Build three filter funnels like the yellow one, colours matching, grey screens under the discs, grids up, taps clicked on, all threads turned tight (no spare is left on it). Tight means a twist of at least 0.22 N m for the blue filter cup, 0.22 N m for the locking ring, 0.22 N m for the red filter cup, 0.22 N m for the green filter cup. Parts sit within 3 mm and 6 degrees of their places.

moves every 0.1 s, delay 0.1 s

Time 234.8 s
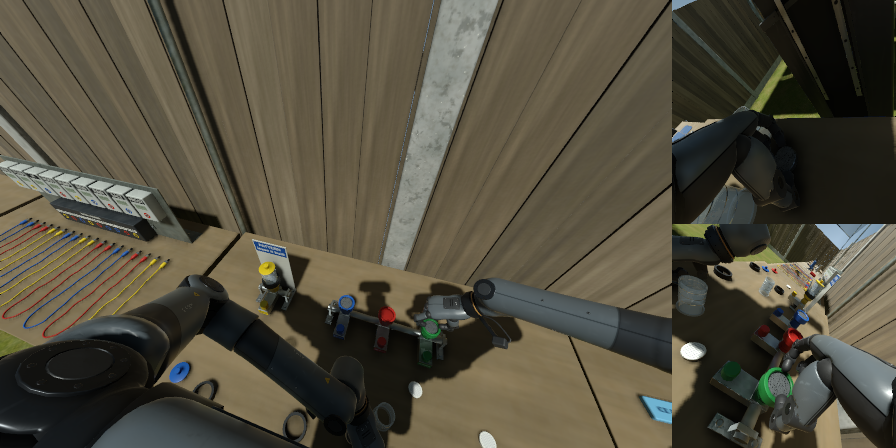C543 R571672318497600500405497532021t517520608i526571609m506545565r487542558e621566252 L515696254501600497454503589020t517480608i526429609m506456575r487460566e432606302

R502490495500501500500t501493501i501506500m500499505r500499505 Lt500500499i500501499
R504485489500501500500t501496500m500499507r500499505 Lt501498499i500503499m500500497r500500497
R510489475500502500500r500499505
R515497461500503500500m500500504r500499504 Lt500496499i499504499m500500497r500500497
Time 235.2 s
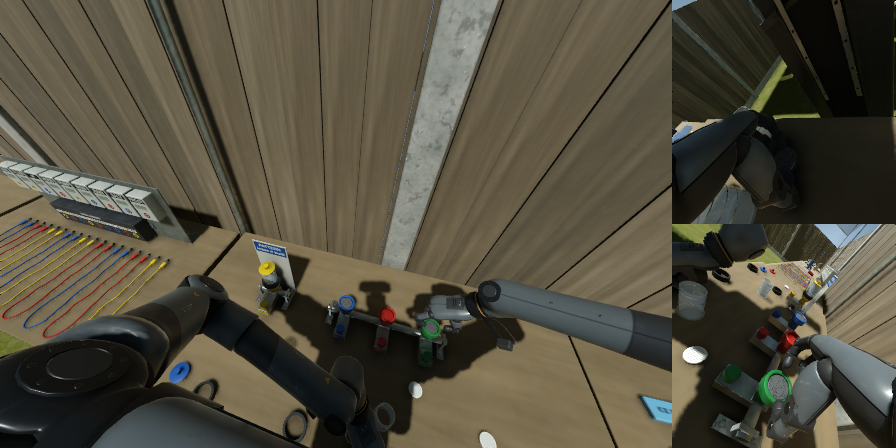C543 R572668316497600501406497534030t517514609i527577609m506544570r487541562e622562249 L515696253501600497454503589020t517479608i526431609m506456574r487460566e432606302

R518503454500503500500t500501500e511486467 Lm500500497r500500497
R518506453500503500500m500500502 L500499499i500505499m500500497r500500497
R518510453500503500500 L500497500m500500497r500500497
R517514454500503500500 L500493500m500500497r500499497
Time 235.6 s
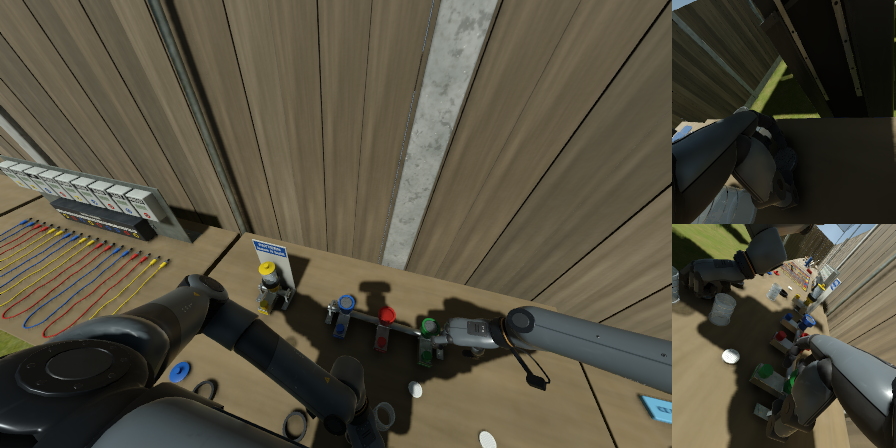C543 R579668298497600501408497538030t517514608i527578609m506544574r487540566e627557236 L515696254501600497454503589019t517478608i526431609m506456570r487460562e432606302

R517517456500503500500 L500488500
R517521457499503500500 L500483501500498500500m500500497
R516524458500503500500 L501477504500496500500
R516526459500503500500 L503473508500494500500
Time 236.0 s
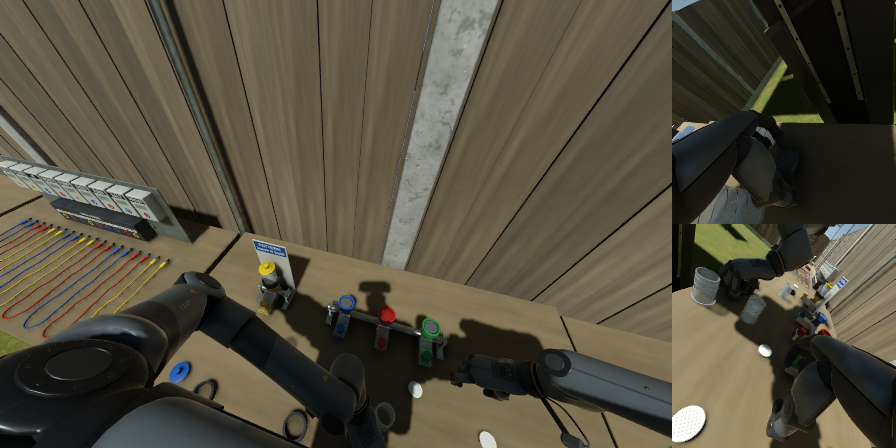C543 R586675279497600501409497542030t517515608i527578609m506544575r487540566e628556223 L515691254501600498453503588018t517478608i526431609m506456566r487459559e430604303

R515527462500503500500 L506470516500492500500
R514526466500503500500e499511489 L509469524500490500500
R509524475500503500500 L512469533500488500500
R506519485 L515470540500487500500
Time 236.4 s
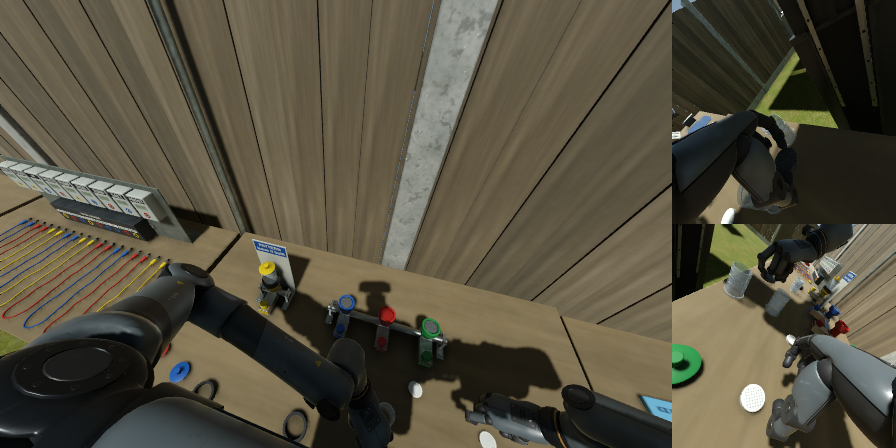C543 R592687262497600502411497546030t517515608i527578609m506544575r487540566e628561215 L518679260502600498443503582018t517478608i526431609m506456565r487459559e425599306

R502511493 L516475545500486500500
L517480549500486500500
L517485551500486500500
L517489553500487500500
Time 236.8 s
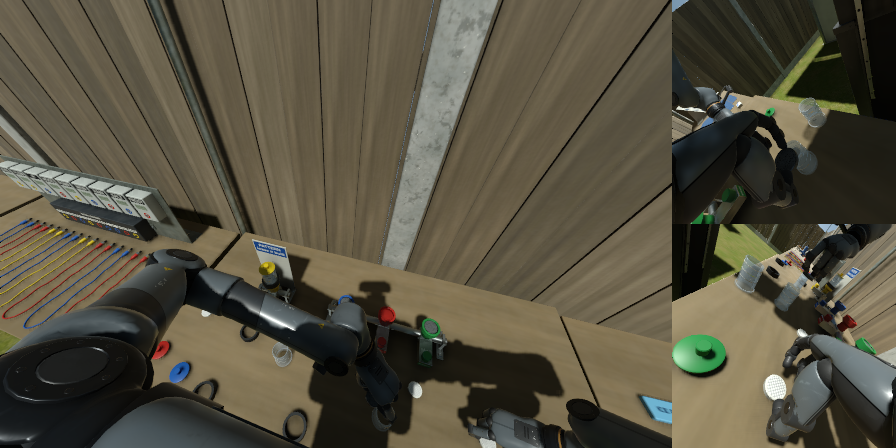C543 R594692258497600502412497548030t517515608i527578609m506544575r487540566e628565214 L524668279502600498427503569018t517478608i526431609m506456565r487459559e423593309

L518493553500487500500
L518494553500486500500
L517496553500486500500
L517497553501486499500
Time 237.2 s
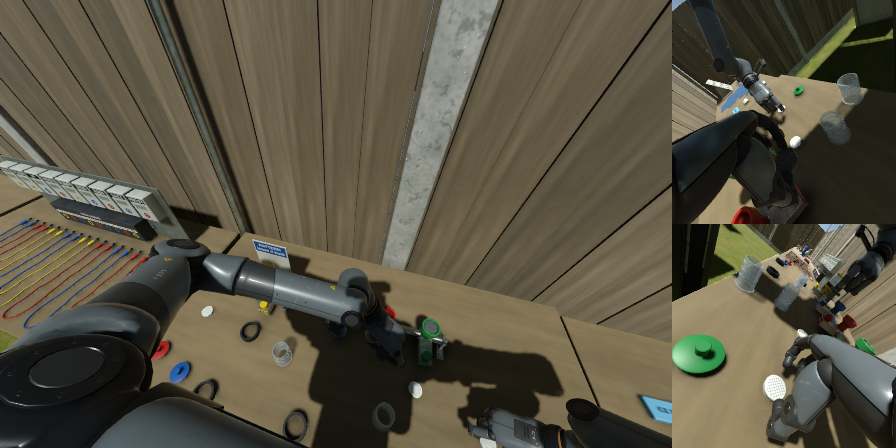C543 R594692258498600502412497548030t517515608i527578609m506544575r487540566e628565214 L532664301502600498415503553018t517478608i526431609m506456565r487459559e427590312

L517499551501487499500
L515503547500488500500
L511511534500490500500
L506516519501493500500
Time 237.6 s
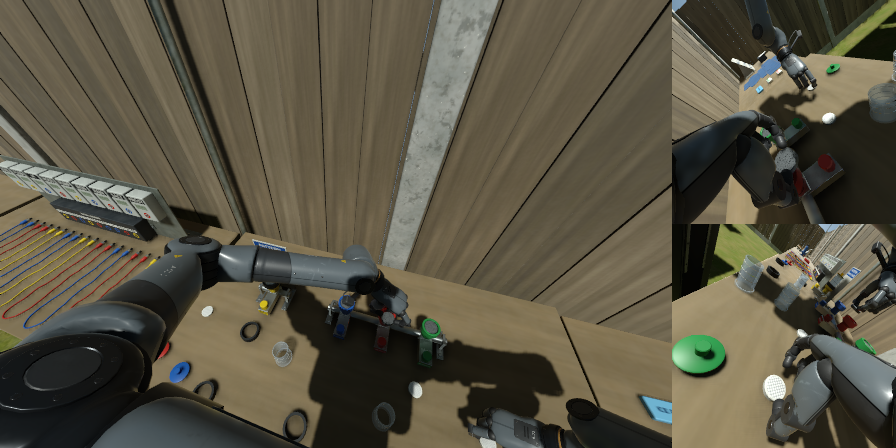C543 R594692258498600502412497548030t517515608i527578609m506544575r487540566e628564214 L540664323503600498407503536018t517478608i526431609m506456565r487459559e433590314

L502511507
L500503502501499500500
hold
hold
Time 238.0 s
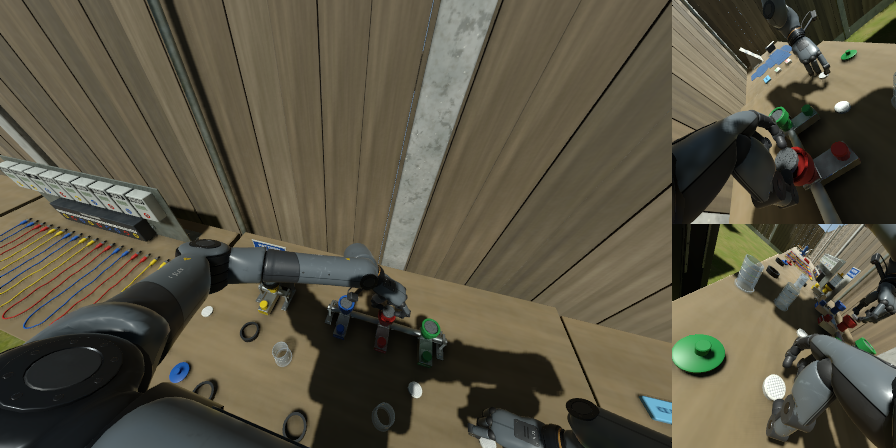C543 R594692258498600502412497548030t517515608i527578609m506544575r487540566e628564214 L541668328503600499404503529018t517478608i526431609m506456565r487459559e436592314

L500501499
L499503498
L498504498e499499501
L498504498e499499501
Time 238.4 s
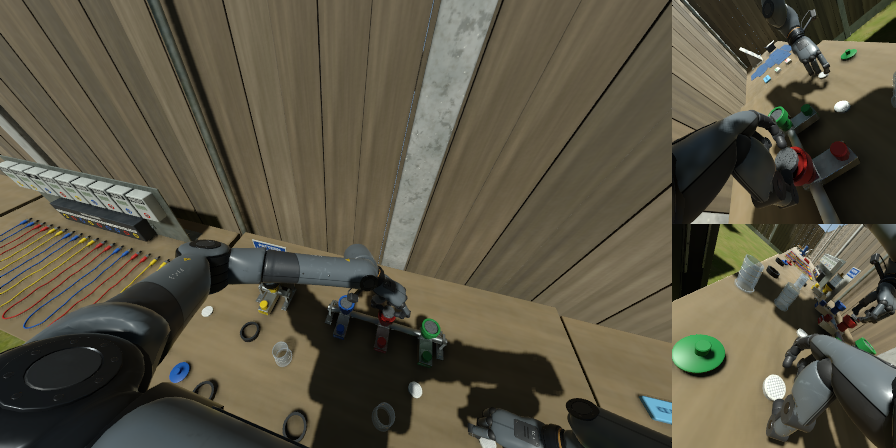C543 R594692258498600502412497548030t517515608i527578609m506544575r487540566e628564214 L541669328503600499404503529018t517478608i526431609m506456565r487459559e436592314

L499505499e500501499
L500505499e501501499
L500504500
L500503501
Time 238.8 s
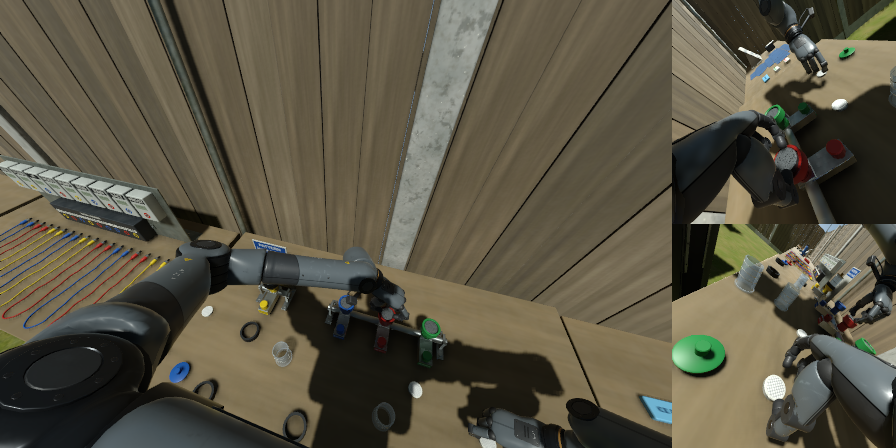C543 R594692258498600502412497548030t517515608i527578609m506544575r487540566e628564214 L541671327503600499404503529018t517478608i526431609m506456565r487459559e436592314

L500500500
hold
hold
hold
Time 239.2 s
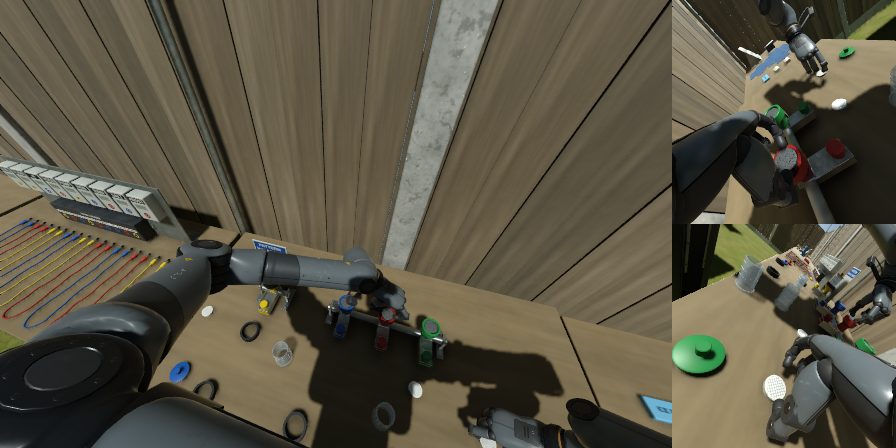C543 R594692258498600502412497548030t517515608i527578609m506544575r487540566e628564214 L541671327503600500404503530018t517478608i526431610m506456565r487459559e437592314

hold
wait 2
R500502500 L499500500t501498500i500506497m500499500r500499499
R500504500
R500505499
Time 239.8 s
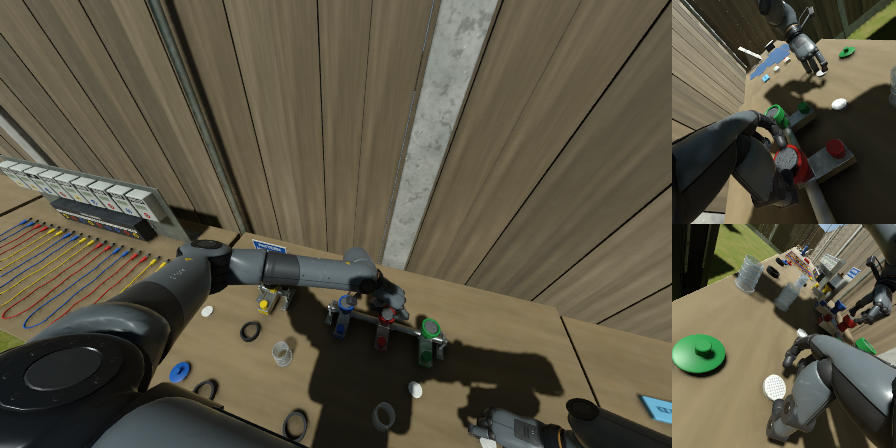C543 R594692258498600502412497548030t517515608i527578609m506544575r487540566e628565214 L541671327503600500404503529018t517478608i526431610m506456565r487459558e436592314

R500505500
R500506500
R500506500
R500506499e499506498
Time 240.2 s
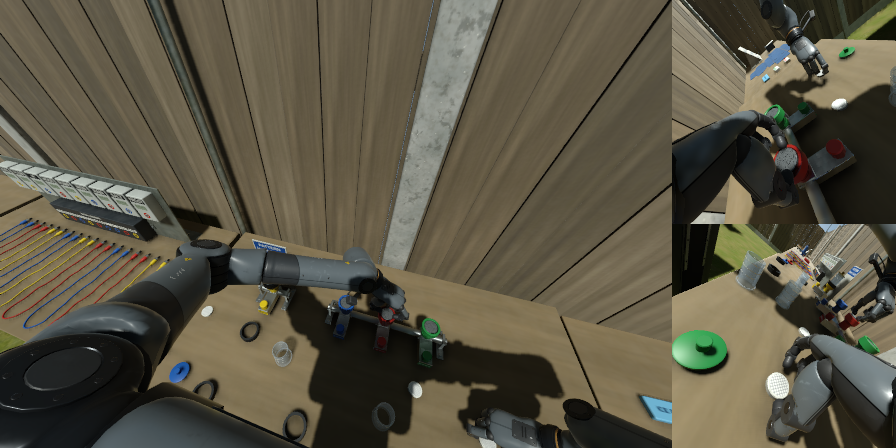C543 R594695258498600502412497547030t517515608i527578609m506544575r487540566e627567215 L541671327503600500404503529019t517478608i526431609m506455565r487458558e436592314

R500505500e499505497
R500504500e499505498
R500504500e499505499
R500504501
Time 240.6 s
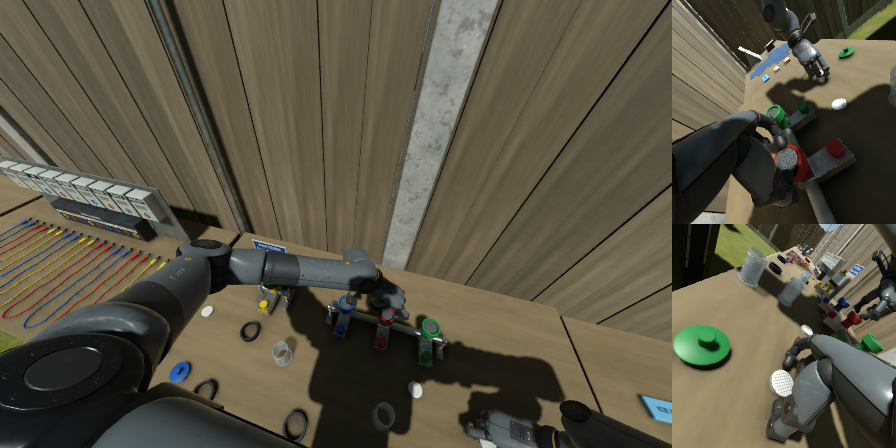C543 R594697258497600502412497547030t517515608i527578609m506544575r487540566e627569214 L540671327503600500404503529019t517478608i526431609m506455565r487458558e436592314

R499499500 L500500500
R499499500
hold
hold
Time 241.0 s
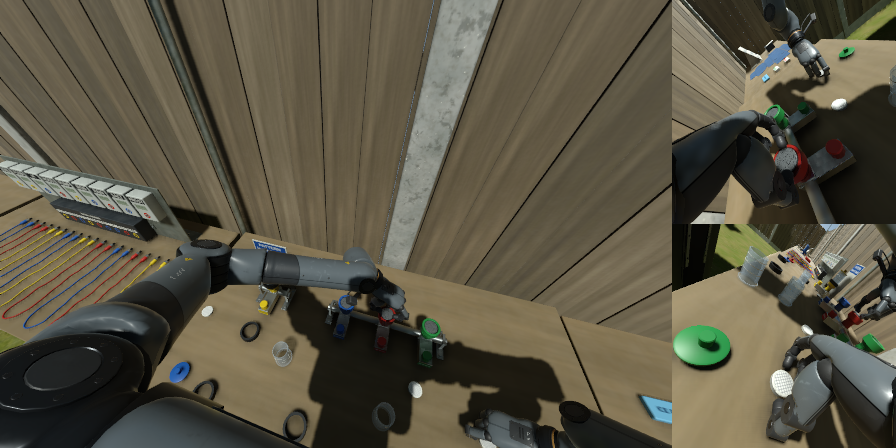C543 R594697258498600502412497547029t518515608i527578609m506544575r487540566e627569214 L541671327503600499404503529019t517478608i526431609m506455565r487458558e436592314

hold
hold
Rt500505500i500495500 L500500500500501500500t500499499i500502499
R500499500 Lt500500499i500501500
Ri500495500 L500500500500502500500t500501500i500499500
